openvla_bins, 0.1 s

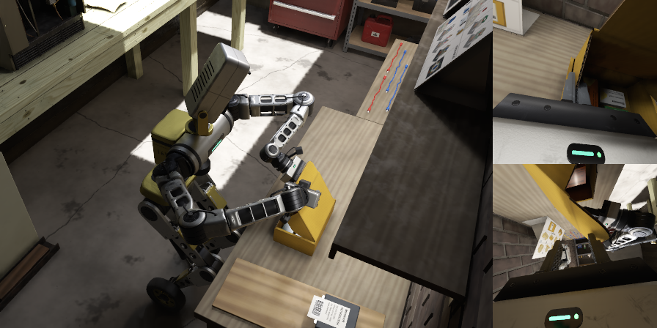R 205 88 1516, 35 -8 93, -90 -32 31, 49. L 249 86 1711, 79 61 8, -40 60 -69, 2. Base. Camera 1347, 5 -72 -70

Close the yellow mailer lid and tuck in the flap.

125 130 132 128 128 128 114 128 128 128 128 128 128 1 128 128 128
